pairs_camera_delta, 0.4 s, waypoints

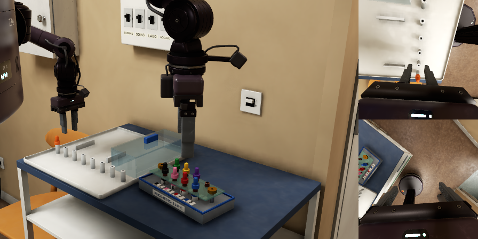R 11 32 748, -2 95 31, 5 31 -95, 110. L -390 32 1474, -2 95 31, -64 22 -74, 32. Base. Camera 620, 2 -95 -31

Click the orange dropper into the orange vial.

R: position x=+1 y=+0 z=+0 rotation rx=+0.0 ry=+0.0 rz=+0.0 | L: position x=-62 y=+8 z=+51 rotation rx=+0.4 ry=-0.4 rz=-0.3 | base forward=+0 left=+0 turn_left=+0.0
